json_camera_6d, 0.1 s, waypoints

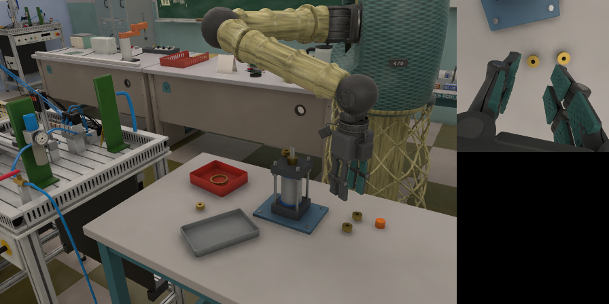R 287 84 919, 5 90 44, 89 -24 39, 41. Base. Camera 607, -5 -90 -43
{"arm": {"position": [0.287, 0.084, 0.919], "rotation": [-0.461, -0.367, 0.808, 0.886, -0.244, 0.394], "gripper": 0.041}, "base": [0.000, 0.000, 0.000]}

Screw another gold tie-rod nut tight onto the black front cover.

{"arm": {"position": [0.293, 0.132, 0.937], "rotation": [-0.731, -0.257, 0.632, 0.681, -0.344, 0.647], "gripper": 0.041}, "base": [0.000, 0.000, 0.001]}
